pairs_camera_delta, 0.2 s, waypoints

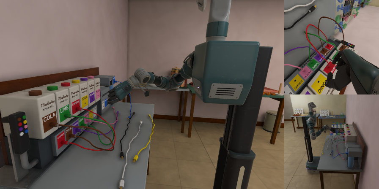R -177 30 862, -81 36 46, -26 49 -83, 17, tips 17 25 107, 17 69 108, 6 44 74, -10 40 66, -22 39 59. Base. Camera 1290, 3 -97 -23

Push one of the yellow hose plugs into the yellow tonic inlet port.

position x=-5 y=-11 z=+11 rotation rx=-6.3 ry=+5.1 rz=+3.5 grip=+1 thumb thumb_x=+0 thumb_y=+0 thumb_z=+0 index index_x=+0 index_y=+0 index_z=+0 middle middle_x=+0 middle_y=+0 middle_z=-1 ring ring_x=+0 ring_y=+0 ring_z=+0 little little_x=+0 little_y=+0 little_z=+0 | base forward=+0 left=+0 turn_left=+0.0
